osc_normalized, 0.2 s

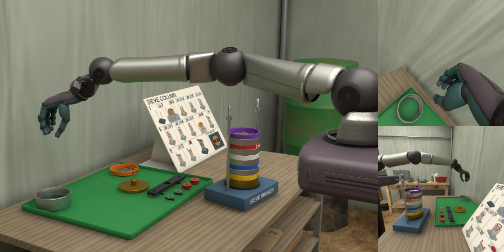R 870 135 236, 21 7 -98, 93 30 22, 19, tips 15 30 124, 21 64 125, 4 64 125, -13 65 122, -28 67 110. Base. Camera -113 1058 551, 48 -84 -23, -87 -50 0

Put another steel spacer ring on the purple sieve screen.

[-0.039, 0.050, -0.284, 0.005, -0.027, 0.020, 0.60, 0.000, 0.000, 0.000, 0.000, 0.000, 0.000, 0.000, 0.000, 0.000, 0.000, 0.000, 0.000, 0.000, 0.000, 0.000, 0.000, 0.000, 0.000]
